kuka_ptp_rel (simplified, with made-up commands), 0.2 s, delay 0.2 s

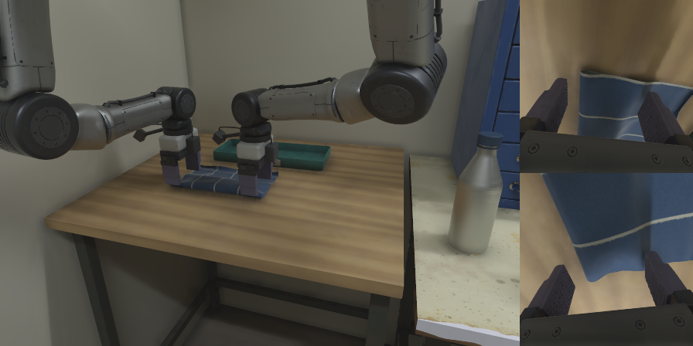R joints 32 9 -85 83 33 -80 -21, 325 45 31, 0 0 -100, 99 15 0, 85. L joints -16 0 1 106 0 -90 98, 296 239 32, 0 0 -100, 99 15 0, 85. Torso joints 546. Base. Camera -336 -348 372, 80 46 -38, 49 -87 -3

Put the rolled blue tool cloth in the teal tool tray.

R: PTP_REL {A1 -0.08, A2 -0.07, A3 -0.05, A4 -0.11, A5 -0.06, A6 0.08, A7 0.04}
L: PTP_REL {A1 -0.06, A2 0.04, A3 0.06, A4 -0.18, A5 0.05, A6 0.23, A7 -0.05}
